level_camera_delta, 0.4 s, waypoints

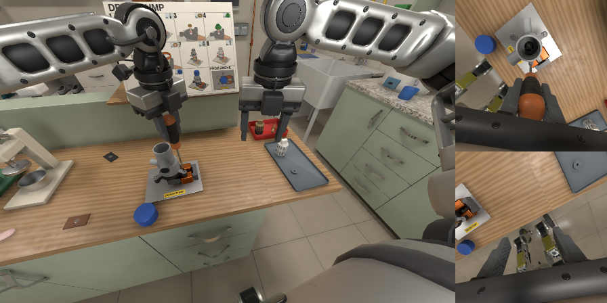R 77 217 279, 0 100 0, 100 0 -7, 68. L -146 236 318, -3 100 2, 54 0 84, 29. Base. Head -20 44. Camera 468, 0 69 72, 100 0 0

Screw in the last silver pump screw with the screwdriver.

R500500500 L500499500501390500471 B500500500 E501500
